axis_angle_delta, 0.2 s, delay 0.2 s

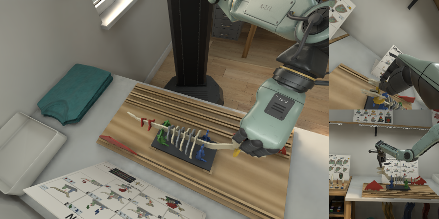R 781 161 243, 2 -15 -99, 87 -49 9, 0, tips 20 46 149, 23 64 150, 8 54 76, -14 52 68. Base. Camera 936 26 656, -52 -17 -84, -10 99 -14

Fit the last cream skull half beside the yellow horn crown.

position: -0.1 0.0 -0.2; rotation: -0.39 -0.16 -0.90 1.1; gripper: 0.0; thumb: 0.2 1.0 -0.3; index: 0.1 -1.0 -0.4; middle: 0.0 0.0 0.0; ring: 0.0 0.0 0.0
base: 0.0 0.0 0.0
